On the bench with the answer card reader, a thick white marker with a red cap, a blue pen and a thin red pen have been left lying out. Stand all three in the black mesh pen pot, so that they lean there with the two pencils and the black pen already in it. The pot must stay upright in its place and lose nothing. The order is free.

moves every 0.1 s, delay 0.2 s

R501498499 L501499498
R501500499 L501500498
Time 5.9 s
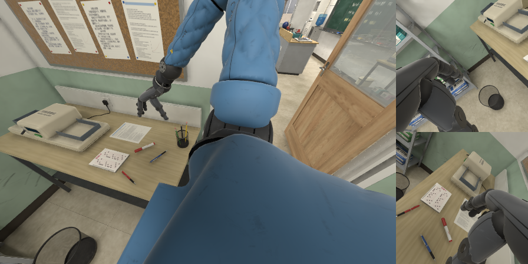C542 R447580367500600500404500528096t517487622i529606624m506607625r482607621e521477341 L385549273500600499596500472096t517513622i529394623m506393625r482393621e400517189

R501504498e497505500 L501505498e500502500
R501510498e496511499 L500510499e500506500
R500515499e496517499 L500515499e499512500
R500519499e497520501 L501520499e498516500
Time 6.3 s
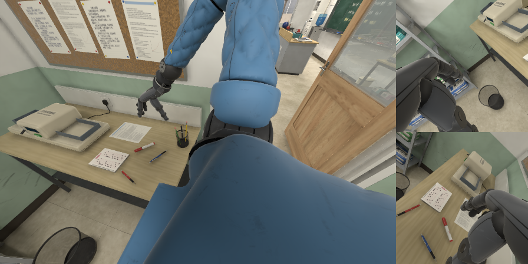C542 R448580366500600500404500528096t517487622i529606624m506607625r482607621e521477341 L386550273500600499596500472096t517513622i529394623m506393625r482393621e401516189

R501524499e496522503 L501524498e497519500
R501524499e496523504 L501524498e497520500
R501521498e497521502 L501521498e497519500
R501518498e497520501 L501519499e497518501
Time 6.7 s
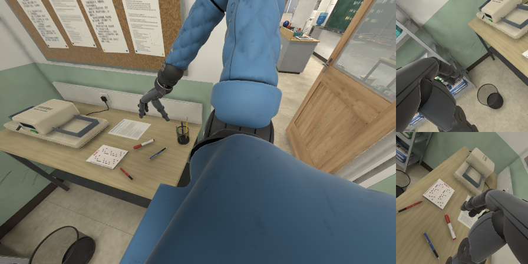C542 R449582366500600500404500528096t517487622i529606623m506607625r482607621e521477341 L387551273500600499596500472096t517513622i529394623m506393625r482393621e401515188

R501517498e497519500 L500517499e497518501
R501518499e497520500 L501518499e497518501
R501519499e497521501 L501520498e496519501
R500518499e497520500 L501519498e496519501
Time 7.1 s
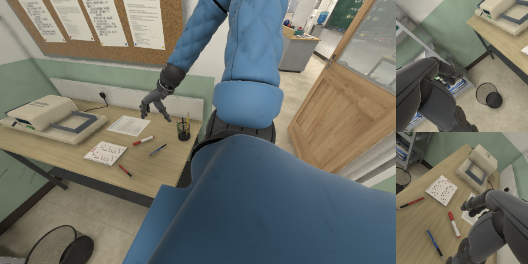C542 R451582366500600500404500528096t517487622i529606623m506607625r482607621e523477341 L389551272500600499596500472096t517513622i529394623m506393625r482393621e402514187

R500518498e497520500 L501518498e496519501
R501519498e497520501 L501519498e496520501
R501519499e497520501 L500520499e496520502
R501519499e497520501 L501519499e496519502
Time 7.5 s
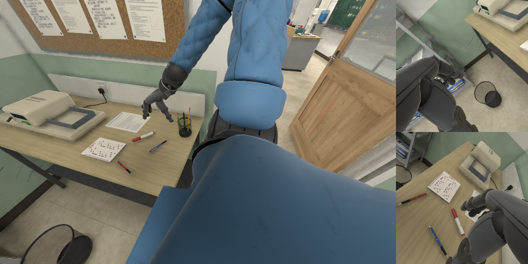C542 R454582365500600500404500528096t517487622i529606624m506607625r482607621e525477340 L392552271500600499596500472096t517513622i529394623m506393625r482393621e403513187

R501518499e497519500 L501518499e496519502
R501518499e497519500 L501518498e495519501
R501518498e497519499 L501518498e495519501
R501518498e497520499 L501518498e495519502
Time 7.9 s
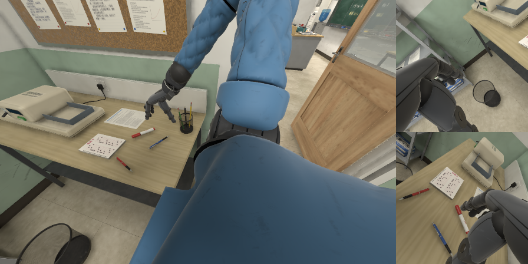C542 R456582364500600500404500528096t517487622i529606623m506607625r482607621e527476339 L394552271500600499596500472096t517513622i529394623m506393625r482393621e404512186

R501518498e498520499 L501518498e495519502
R501515499e498519497 L502515498e495518502
R502510499e498514495 L502510499e496514502
R502504499e497507496 L502504499
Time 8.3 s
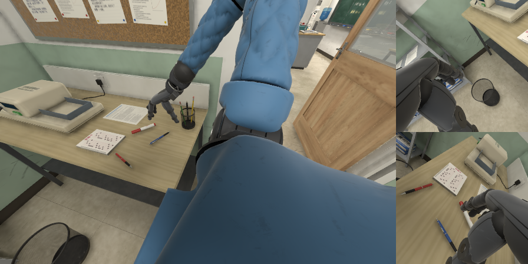C542 R460580363500600500404500528096t517487622i529606624m506607625r482607621e531475337 L398550269500600499596500472096t517513622i529394623m506393625r482393621e405511186

hold
hold
hold
hold
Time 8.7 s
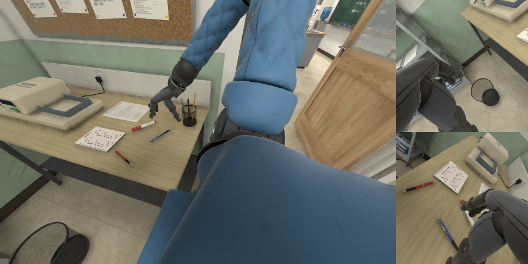C542 R461579363500600500404500528096t517487622i529606623m506607625r482607621e532474335 L399548269500600499596500472096t517513622i529394623m506393625r482393621e405510186

hold
Rm500499500
Rm500488501r501494501 L501499498
Rm500457489r503467498
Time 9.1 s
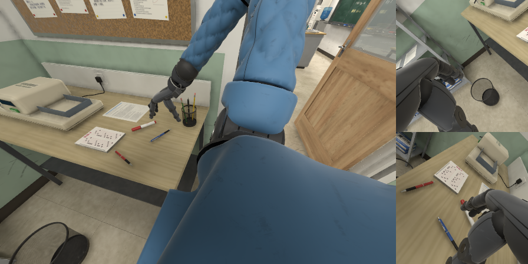C542 R461579363500600500404500528096t517487622i529606624m506607625r482607621e532474335 L399549269500600499596500472096t517513622i529394623m506393625r482393621e405510186

Ri500499500m500442465r505439475
Rm500457456r504446454
Rm500480466r502471452
Rr500492474
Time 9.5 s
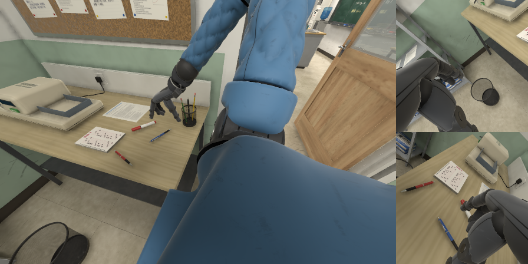C542 R461579363500600500404500528073t517487622i529605624m506549593r487547597e532474335 L399549269500600499596500472096t517513622i529394623m506393625r482393621e405510186

Rm500498493r500498492
Rm500500496r500500495
R500499499500498500500t500505501i499490501
R498501499500494499500t500510502i499485501
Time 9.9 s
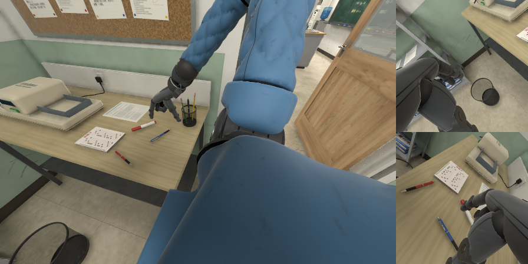C542 R461579363500600500404500528071t517487622i529605624m506544576r487540570e532474335 L399549269500600499596500472096t517513622i529394623m506393625r482393621e405510186

R495503499500489498500t500511501i499485497
R493505499499485497500t500512499i499487489
R492506500499484497500t500511494i499487485
R492506500499483497500t500513487i499489489
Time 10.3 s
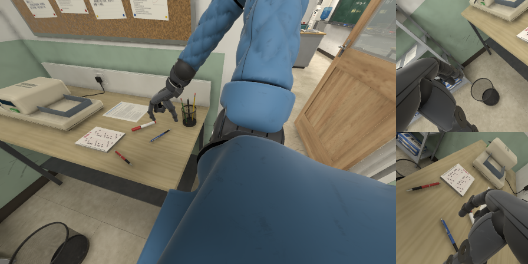C542 R459581363503600499401503513048t517500623i527585620m506544575r487540567e528476338 L399549269500600499596500472096t517513622i529394623m506393625r482393621e405510186

R492506500499482497500t500512486i499490495
R492505500499482497500t500510490i499490499
R493505499499483497500t500510495i499494499
R493506499499483497500t500510499i500496500
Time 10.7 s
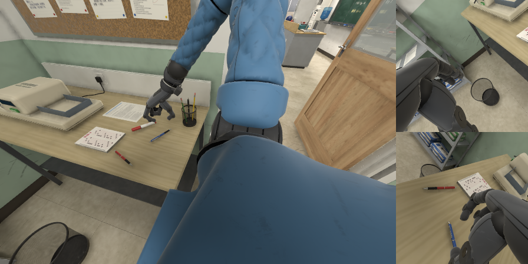C542 R455584363508600499401508486025t517516609i526571609m506544575r487540567e520479343 L399549269500600499596500472096t517513622i529394623m506393625r482393621e405510186

R493506499499482497500t500504500
R493505499498482497500t500501500i500499500
R494505500499483497500t500501500
R494505499499483497500t500499499i500499499
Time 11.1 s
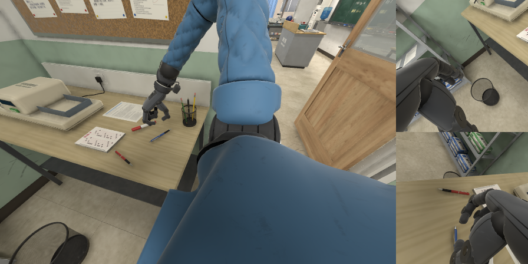C542 R452587363513599500409512460016t517523608i526567609m506544575r487540567e513483348 L399549269500600499596500472096t517513622i529394623m506393625r482393621e405510185

R494505499499482497500t501503498i500496498m500500498r500500498
R493506499499482497500t500502500i500501500m500500499r500500499
R494506499499483497500i500501501
R494505499499483497500i500502501m500500501r500500501
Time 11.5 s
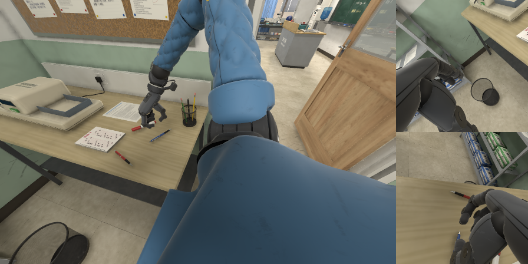C542 R449590364518598502424515437013t518525607i526565608m506544574r487540566e505488351 L399549269500600499596500472096t517513622i529394623m506393625r482393621e406510185

R494505499498482497500e482518509
R494506499499482497500e486520510
R495506499499483497500e485519508
R495505499499483497500
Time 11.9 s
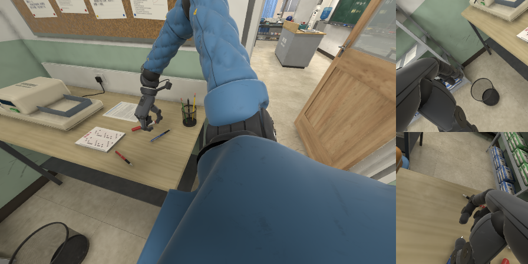C542 R447593364522597506445517418013t517526608i526567609m506544575r487540567e498495355 L400549269500600499596500472096t517513622i529394623m506393625r482393621e406510185

R494505499499483497500
R494506498499482497500
R495507498499482497500e481518503
R495507498499483497500e482519503
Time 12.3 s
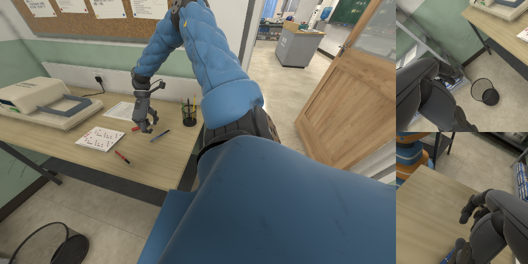C542 R444596364524596510469517406013t517526608i526567609m506544575r487540567e490500356 L400549269500600499596500472096t517513622i529394623m506393625r482393621e406510185

R496507499499483497500e481517500
R495507499499482497500e482517499
R495507499499482497500e481517498
R496507499499482497500e482516497
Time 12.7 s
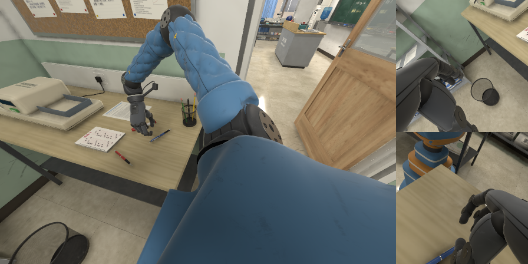C542 R442600364526595515496516401013t517526608i526567609m506544575r487540567e483508356 L400549269500600499596500472096t517513622i529394623m506393625r482393621e406510185

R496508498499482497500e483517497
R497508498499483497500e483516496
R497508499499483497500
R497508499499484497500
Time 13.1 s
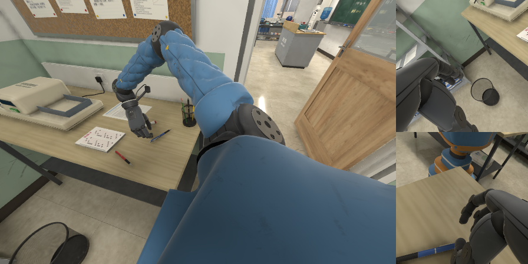C542 R440605364525595520524514404013t517526608i526567609m506544575r487540567e476514355 L400549269500600499596500472096t517513622i529394623m506393625r482393621e406510185

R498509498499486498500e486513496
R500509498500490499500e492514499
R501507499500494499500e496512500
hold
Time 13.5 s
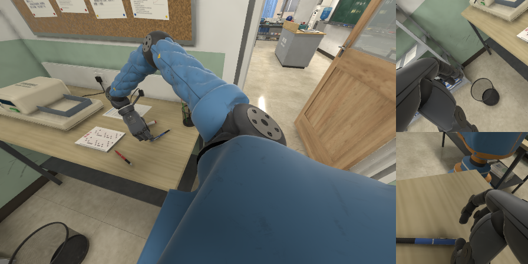C542 R438609365524594524544511411013t517526608i526567609m506544575r487540567e471519354 L400549269500600499596500472096t517513622i529394623m506393625r482393621e406510186

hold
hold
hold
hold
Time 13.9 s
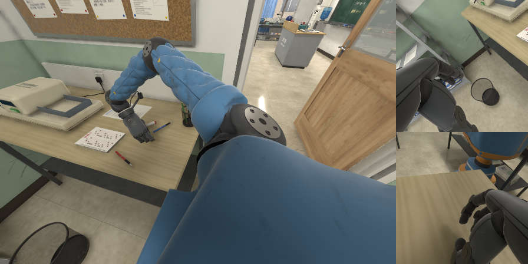C542 R438611365524594524546511412013t517526608i526567609m506544575r487540567e470521354 L399549269500600499596500472096t517513622i529394623m506393625r482393621e406510186

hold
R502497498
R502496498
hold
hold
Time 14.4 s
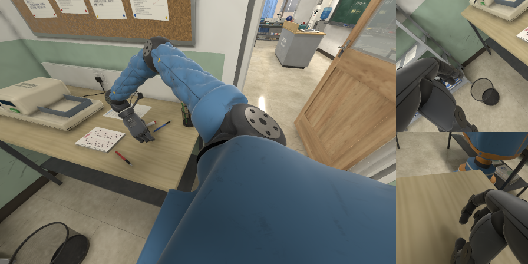C542 R438610364524594524546511412013t517526608i526567609m506544575r487540567e471520354 L399549269500600499596500472096t517513622i529394623m506393625r482393621e406510185

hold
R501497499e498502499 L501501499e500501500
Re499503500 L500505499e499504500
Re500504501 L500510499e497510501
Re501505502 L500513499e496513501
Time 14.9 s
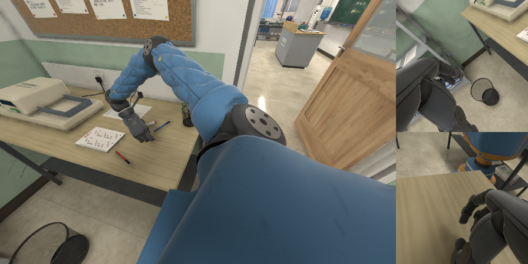C542 R439609364524594524546511412013t517526608i526567609m506544575r487540567e471519354 L400549269500600499596500472096t517513622i529394623m506393625r482393621e406509185

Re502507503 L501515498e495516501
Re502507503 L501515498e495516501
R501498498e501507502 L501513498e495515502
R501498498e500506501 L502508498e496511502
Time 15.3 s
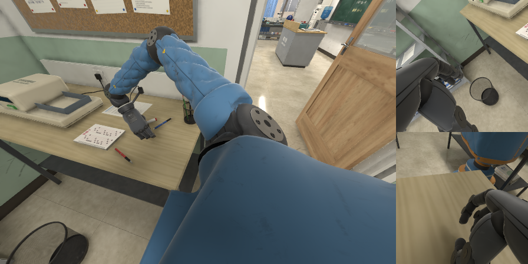C542 R442602363524594524546511412013t517526608i526567609m506544575r487540567e476514355 L402549268500600499596500472096t517513622i529394623m506393625r482393621e407508185

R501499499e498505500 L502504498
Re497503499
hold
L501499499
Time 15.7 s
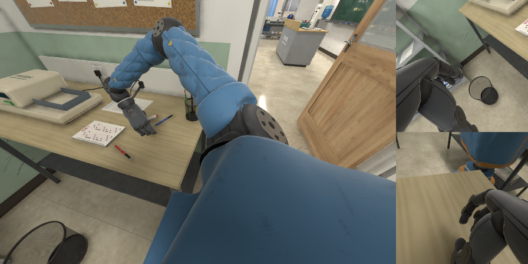C542 R443598363524594524546511412013t517526608i526567609m506544575r487540567e479511355 L405548268500600499596500472096t517513622i529394623m506393625r482393621e408507185

hold
hold
R501496511500498500500
R500493523501496500500
R500493532501495500500
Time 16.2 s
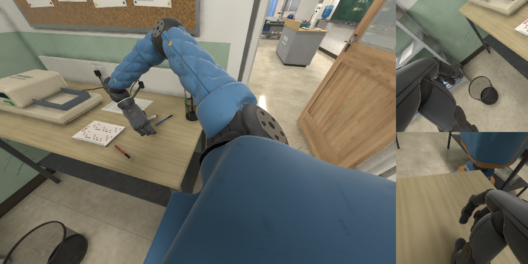C542 R443597365524594524547511412013t517526608i526567609m506544575r487540567e479512355 L405548268500600499596500472096t517513622i529394623m506393625r482393621e408507185

R500495535500494500500
R501502528500496500500
R501507517501497500500
R500505507
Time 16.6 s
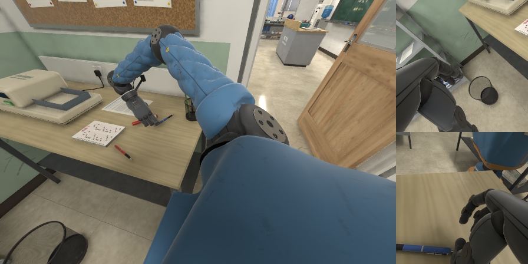C542 R443597379522594526553511416013t517526608i526567609m506544575r487540567e476516355 L405548268500600499596500472096t517513622i529394623m506393625r482393621e408507185

hold
hold
hold
R502508501500501500500
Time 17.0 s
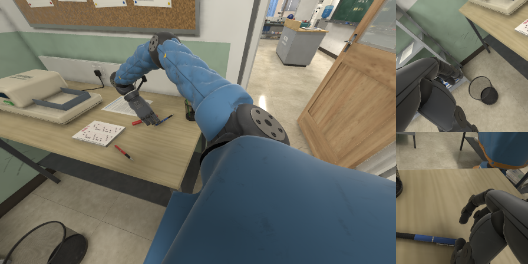C542 R443598381521594527554511417013t517526608i526567609m506544575r487540567e475518355 L405548268500600499596500472096t517513622i529394623m506393625r482393621e408507185

R502518503
R502519502500501500500
R501513500
R501508499
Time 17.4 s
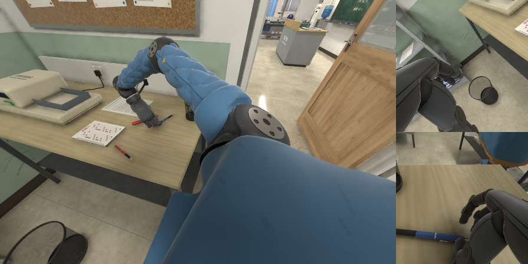C542 R443605382522594526553511416013t517526608i526567609m506544575r487540567e473523355 L405548268500600499596500472096t517513622i529394623m506393625r482393621e408507185

R501505499
R501502499
hold
R501499499
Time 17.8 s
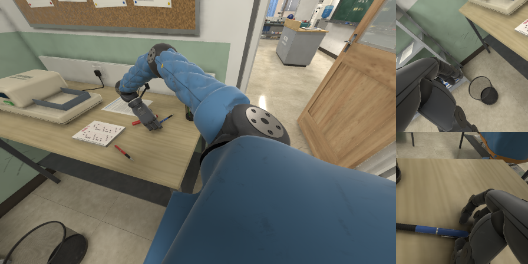C542 R443608383522594526553511416013t517526608i526567609m506544575r487540567e472525355 L404548268500600499596500472096t517513622i529394623m506393625r482393621e408507185

hold
Rt500503500i500498501
Rt500505500i500496501
Ri500495500
Ri500495500
Ri500495500
Rt500501500i500495500
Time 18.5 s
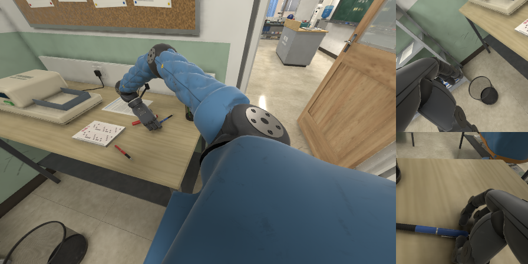C542 R443608383522594526553511416006t517530608i525562609m506544575r487540567e472525355 L405548268500600499596500472096t517513622i529394623m506393625r482393621e408507185

Rt500502500i500495500
Rt500503500i500495500
Rt500504500i500495500
R501500498t500500499i500499500
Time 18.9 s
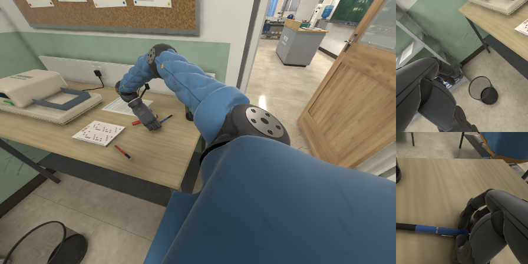C542 R443608383522594526553511416002t518532608i525556609m506544575r487540567e472525355 L405548268500600499596500472096t517513622i529394623m506393625r482393621e408507185

Rt500502498i500498498m500500499r500500499
Rt501506497i500496497m500500497r500500497
R501499499t501508497i500495497
Rm500500497r500500497
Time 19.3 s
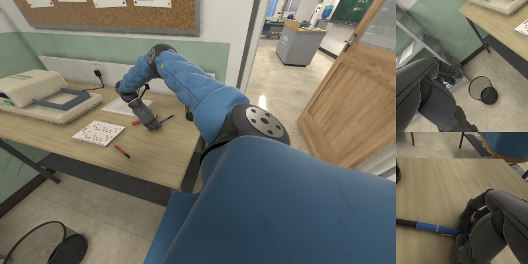C542 R443608383522594526553511416001t518532607i525554608m506544574r487541566e472525355 L405548268500600499596500472096t517513622i529394623m506393625r482393621e408507185

Rt500508497i499494497m500500497r500500497
Rm500500497r500500497
Rm500500497r500500497
R502498498t501508497m500500497r500500497
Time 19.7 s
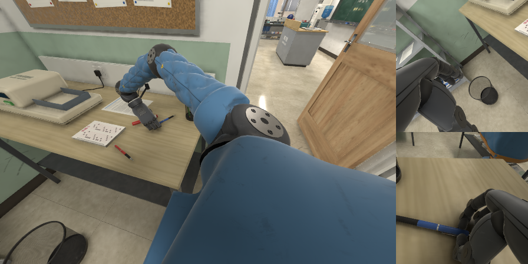C542 R443608383522594526553511416000t517533607i525554607m506544570r487541562e472525355 L405548268500600499596500472096t517513622i529394623m506393625r482393621e408507185

R502492498
R501484498t502507497i500496498m500500497r500501498
R501475498500503503500t501504498i500498500m500500497r500501498
R503469498500506507500r500501499
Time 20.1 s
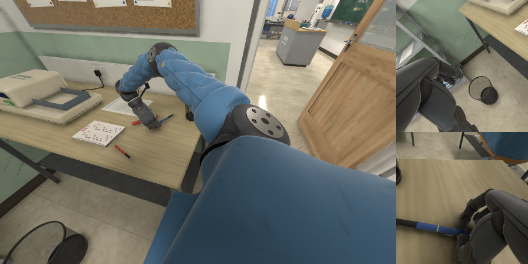C542 R443605382522594526553511416000t517533608i525554608m506544567r487541559e473523355 L405548268500600499596500472096t517513622i529394623m506393625r482393621e408507185

R505465497499508511500t501503499r500501500
R505463495498510513500m500500501
R506463494498512514500r500500501
R507464493499512514500
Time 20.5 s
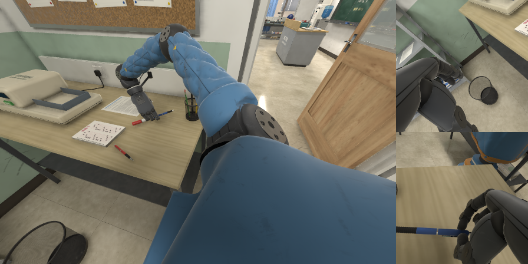C542 R444591382510597523540517410000t517534607i525554609m506544565r487542558e487512359 L405548268500600499596500472096t517513622i529394623m506393625r482393621e408507185

R507465492499511514500
R507466492498511514500
R508468492498512514500
R508469492498512514500e544509506
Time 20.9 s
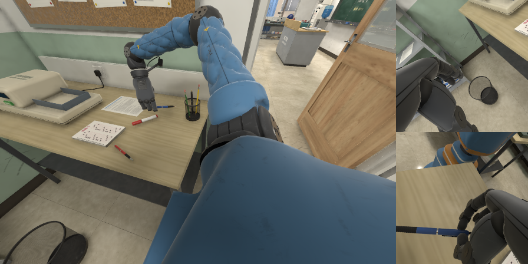C542 R446577379493597521519522404000t517534607i525554609m506544566r487542558e507506362 L404548268500600499596500472096t517513622i529394623m506393625r482393621e408507185

R508469491498511515500e544515505
R508470492498511514500e540521504
R508473493499510512500e531525504
R507477494499508511500i500497498e526516500
